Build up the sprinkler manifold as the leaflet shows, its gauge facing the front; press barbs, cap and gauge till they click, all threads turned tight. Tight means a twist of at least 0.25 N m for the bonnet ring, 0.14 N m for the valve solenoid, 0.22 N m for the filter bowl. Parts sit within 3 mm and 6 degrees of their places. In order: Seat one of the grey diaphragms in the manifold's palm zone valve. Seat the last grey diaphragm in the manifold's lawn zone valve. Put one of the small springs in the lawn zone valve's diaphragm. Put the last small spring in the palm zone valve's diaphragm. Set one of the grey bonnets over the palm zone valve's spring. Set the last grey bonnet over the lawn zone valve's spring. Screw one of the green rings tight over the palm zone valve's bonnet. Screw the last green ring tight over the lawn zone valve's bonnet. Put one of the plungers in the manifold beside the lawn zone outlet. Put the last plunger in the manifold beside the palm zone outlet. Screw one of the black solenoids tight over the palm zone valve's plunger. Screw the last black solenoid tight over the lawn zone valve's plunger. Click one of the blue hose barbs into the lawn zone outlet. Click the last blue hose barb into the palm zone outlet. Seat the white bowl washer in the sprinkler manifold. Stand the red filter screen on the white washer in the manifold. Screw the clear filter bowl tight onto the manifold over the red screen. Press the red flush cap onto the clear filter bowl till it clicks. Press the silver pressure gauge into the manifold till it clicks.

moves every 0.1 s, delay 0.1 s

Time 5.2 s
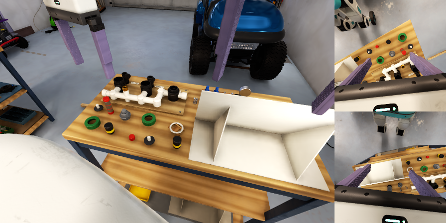C545 R536537294500600500417500555128e579483234 L447557346500600500417500555128e391505299 E534545

hold
L500490500
L500475500
L500465500
L500463500
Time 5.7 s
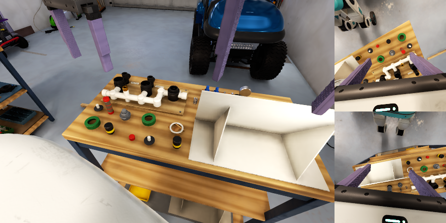C546 R536537294500600500417500555128e579483234 L447550346500600500417500555128e392502298 E534545

L500473500e510481493
L500489500e505489495
L500498500
hold
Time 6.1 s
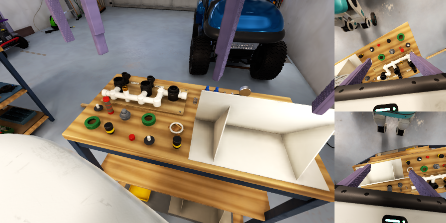C545 R536537294500600500417500555128e579483234 L447541346500600500417500555128e396495295 E534545

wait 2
B500500499
B500500494
B500500484
B500500473
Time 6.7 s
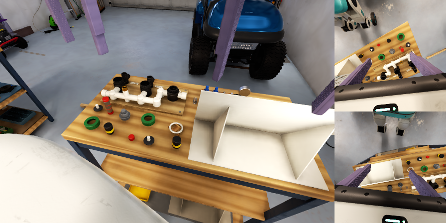C545 R536537294500600500417500555128e579483234 L447541346500600500417500555128e396495295 E534545

L502500500 B500500462
R501500500 B500500453
B500500445
R501500499 B500500438
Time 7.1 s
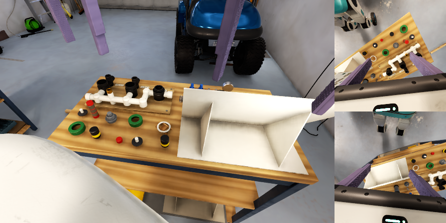C546 R536537294500600500417500555128e579483234 L448541346500600500417500555128e396495295 E534545

L501500500 B500500432
B500500427
B500500424
B500500423
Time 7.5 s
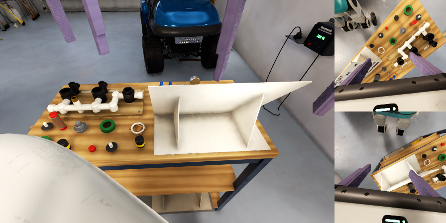C546 R536537294500600500417500556128e580483231 L448541346500600500417500555128e399495298 E534545

B500500423
B500500424
B500500427
B500500432
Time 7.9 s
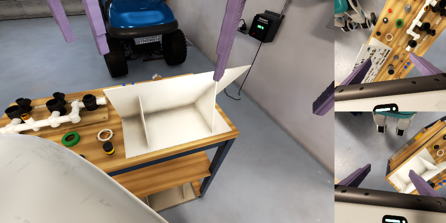C546 R536537294500600500417500555128e580483234 L448541346500600500417500555128e396495296 E534545

B500500439
B500500446
B500500454
L499500500 B500500463
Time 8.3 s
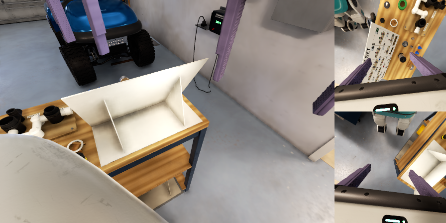C545 R536537294500600500417500555128e580483233 L448541346500600500417500555128e398495297 E534545

B500500473
R499500501 L499500500 B500500484
L498500500 B501500493
B505500492
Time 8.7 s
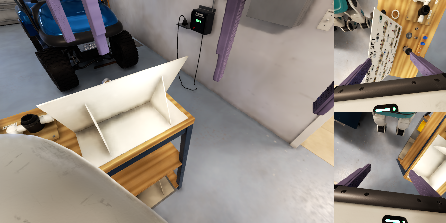C545 R536537294500600500417500555128e579483234 L447541346500600500417500555128e396495296 E534545

L500500500 B513500481
B521499467
B529499454
L503500501 B536498444
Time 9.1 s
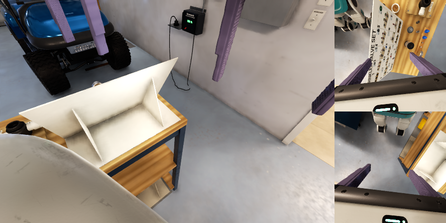C545 R536537294500600500417500555128e581483234 L447541346501600500417501555128e399495299 E534545

R501500500 L502500501 B541498437
B544497431
B546497427
B547497427
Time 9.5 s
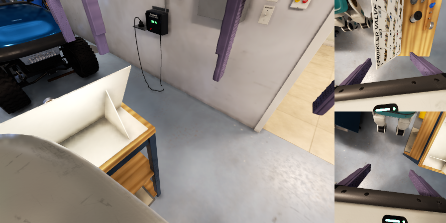C546 R536537294500600500417500556128e580483234 L448541346500600500417501555128e396495295 E534545

B546497428
B544497432
B540497438
B534498447
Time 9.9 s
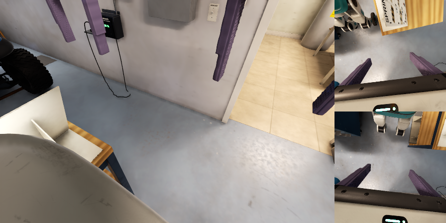C546 R536537294500600500417500555128e581483234 L448541346500600499417500555128e399494299 E534545

B527499457
B520500469
L498500499 B512500481
L498500499
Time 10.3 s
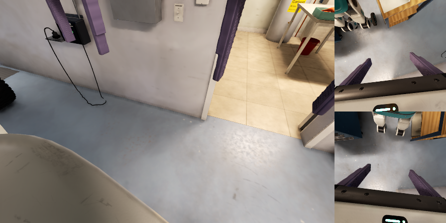C546 R536537294500600500417500555128e579483234 L448541346500600499417500555128e396494295 E534545

R498499499 B502500502
B504500506
B509500508
B513500511
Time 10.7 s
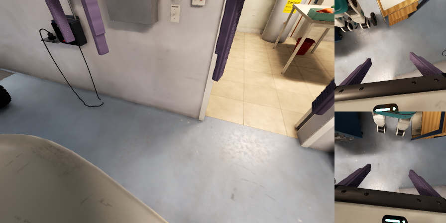C545 R536537294500600500417500555128e580483235 L447541346500600500417500555128e396495296 E534545

R501501501 B516500514
L499500500 B519500517
B522501519
B525501522
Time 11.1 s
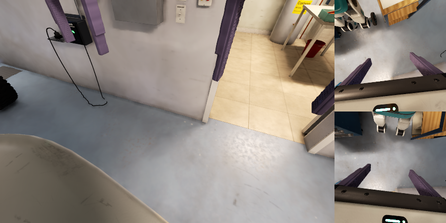C545 R536537294500600500417500555128e579483234 L447541346500600500417500555128e396495296 E534545

B528501525
B531500529
L500500500 B534501531
B537501534
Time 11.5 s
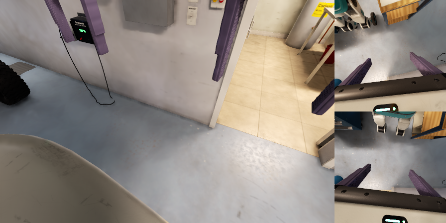C545 R536537294500600500417500555128e579483234 L447541346501600500417500555128e396495296 E534545

R499500501 B540501536
B543501539
L500500500 B546502541
B548502543
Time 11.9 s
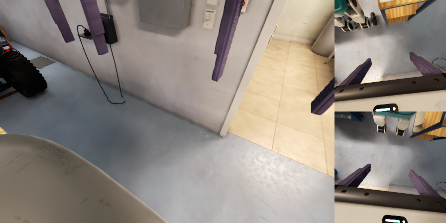C545 R536537294500600500417500555128e579483235 L447541346501600500417500555128e396495296 E534545

B550502546
B553503548
L499500500 B555503550
B557503552
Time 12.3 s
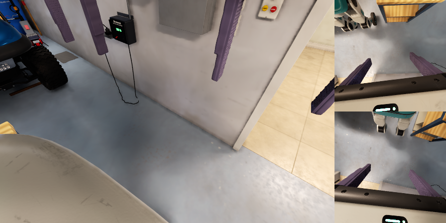C545 R536537294500600500417500555128e580483239 L447541346501600500417500555128e396495296 E534545

B559503554
B562503556
B564503557
B565503559
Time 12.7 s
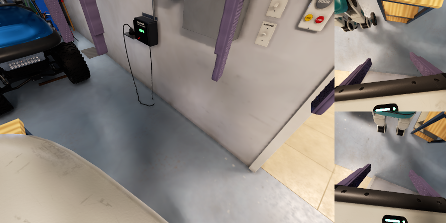C545 R536537294500600500417500555128e579483235 L447541346501600500417501555128e395495295 E534545

B566504561
R499500500 B568504562
B569504563
B570504564
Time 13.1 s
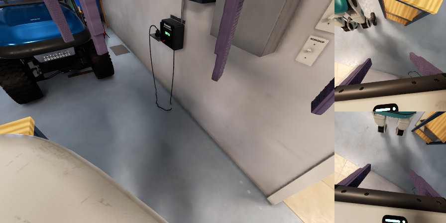C545 R536537294500600500417500555128e581483240 L447541346501600500417501555128e396495296 E534545

B571504565
B573504565
B574505566
B574505567
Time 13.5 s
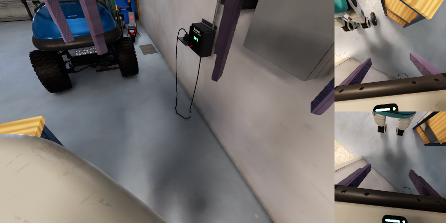C545 R536537294500600500417500555128e579483235 L447541346501600500417501555128e395495295 E534545

B574505568
B574504568
B574504568
B575505568
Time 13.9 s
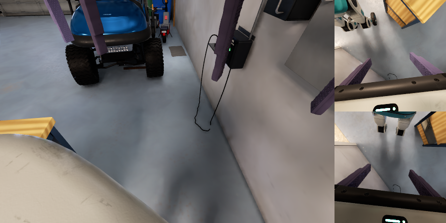C545 R536537294500600500417500555128e581483240 L447541346501600500417501555128e396495296 E534545

B575505568
B574505567
B574504567
B573504567
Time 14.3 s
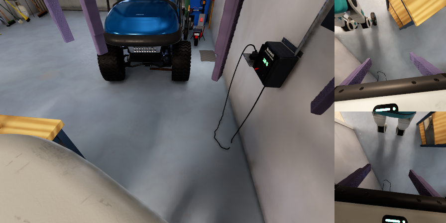C546 R536537294500600500417500555128e579483234 L447541346501600500417501555128e395495295 E534545

B573504566
B572505565
B571504564
B569504563
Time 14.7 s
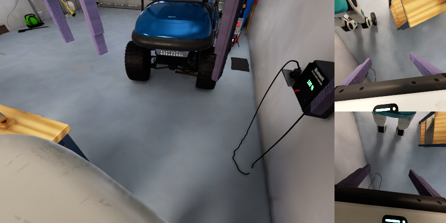C545 R536537294500600500417500555128e579483234 L447541346501600500417501555128e395495295 E534545

B568504562
B567504561
B566503560
B564503558
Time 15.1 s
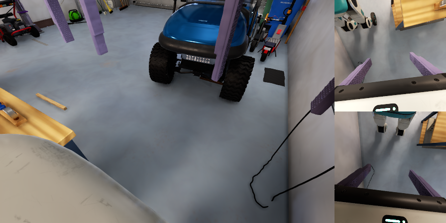C546 R536537294500600500417500555128e581483239 L447541346501600500417501555128e396495296 E534545

B562503556
B560503555
B558503553
B556503551
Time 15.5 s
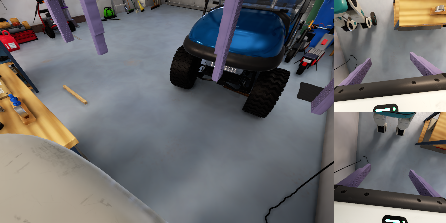C546 R536537294500600500417500555128e580483239 L447541346501600500417501555128e395495296 E534545

B554503549
B551502546
B549502544
B546502542
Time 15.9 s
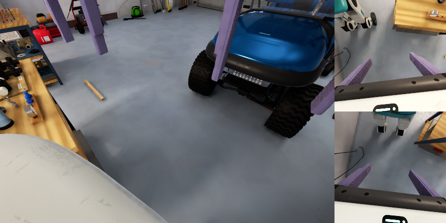C546 R536537294500600500417500555128e580483238 L447541346501600500417501555128e396495296 E534545

L500500500 B543501540
B541501537
B538501534
B535501532
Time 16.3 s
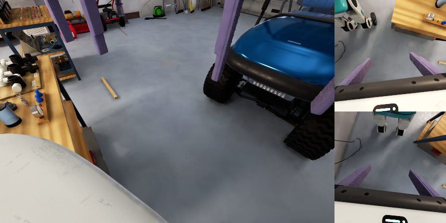C546 R536537294500600500417500555128e579483234 L447541346501600500417501555128e396495295 E534545

B532501530
B529501527
L500500500 B526501523
B523500520
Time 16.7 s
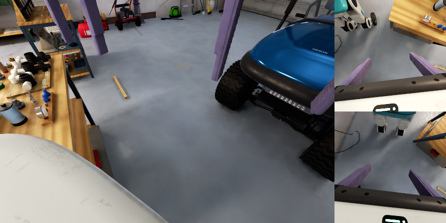C546 R536537294500600500417500555128e579483234 L447541346500600500417501555128e396495295 E534545

B520500518
R501500499 L501500500 B517500515
B513500512
B510500509
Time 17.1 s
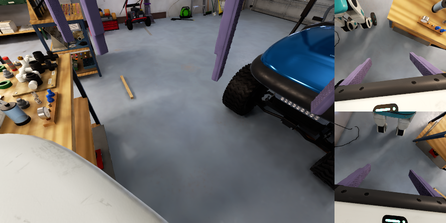C546 R536537294500600500417500555128e579483234 L447541346500600500417500555128e396495295 E534545

B506500506
B503500503
B503500503
B509500507
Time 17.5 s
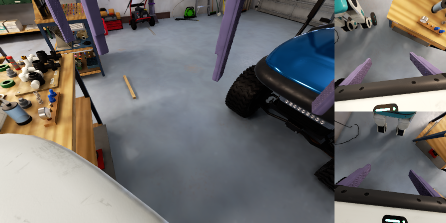C546 R536537294500600500417500555128e579483234 L447541346500600500417500555128e396495295 E534545

L500500500 B517500513
B526501520
B533501526
B541501532
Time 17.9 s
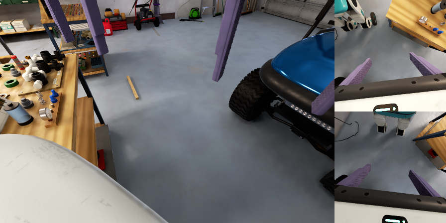C545 R536537294500600500417500555128e579483235 L447541346500600500417500555128e396495296 E534545

R500500501 B547501538
L500500501 B553502543
L499501501 B558503547
B562503550
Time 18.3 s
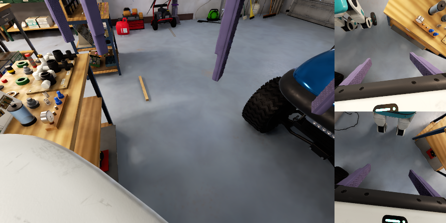C545 R536537294500600500417500555128e579483235 L447541346500600500417500555128e396495296 E534545

B565503552
L500500500 B567503554
R499500500 B568504555
B568504555
